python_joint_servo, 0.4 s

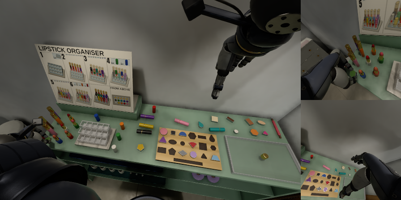R joints 147 19 -114 116 100 -67 91, 441 -13 414, 0 0 -100, 100 0 0, 96, tips 15 -12 123, 21 106 124, 4 106 125, -13 107 122, -28 104 102. L joints -49 12 59 127 33 -63 42, 179 567 69, 21 -8 -97, -36 -93 0, 10, tips 15 -28 124, 15 -61 126, 6 -44 68, -10 -41 60, -21 -40 54. Torso joints 753. Base. Camera 121 32 642, 60 27 -75, 41 -91 0
right.servo_j([2.563, 0.330, -1.994, 2.019, 1.752, -1.163, 1.582])
right.gripper.move(0.096)
right.move_thumb(0.015, -0.012, 0.123)
right.move_index(0.021, 0.106, 0.124)
right.move_middle(0.004, 0.106, 0.125)
right.move_ring(-0.013, 0.107, 0.122)
right.move_little(-0.028, 0.104, 0.102)
left.servo_j([-0.855, 0.212, 1.024, 2.223, 0.580, -1.104, 0.741])
left.gripper.move(0.010)
left.move_thumb(0.015, -0.028, 0.124)
left.move_index(0.015, -0.061, 0.126)
left.move_middle(0.006, -0.044, 0.068)
left.move_ring(-0.010, -0.041, 0.060)
left.move_little(-0.021, -0.040, 0.054)
torso.move(0.753)
base.move(0.000, 0.000, 0.000)

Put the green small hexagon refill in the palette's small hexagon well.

right.servo_j([2.562, 0.329, -1.995, 2.020, 1.751, -1.162, 1.583])
left.servo_j([-0.856, 0.218, 1.095, 2.277, 0.753, -1.151, 0.537])
left.gripper.move(0.000)
left.move_thumb(0.016, -0.036, 0.122)
left.move_index(0.016, -0.053, 0.124)
left.move_middle(0.006, -0.044, 0.066)
left.move_ring(-0.010, -0.041, 0.059)
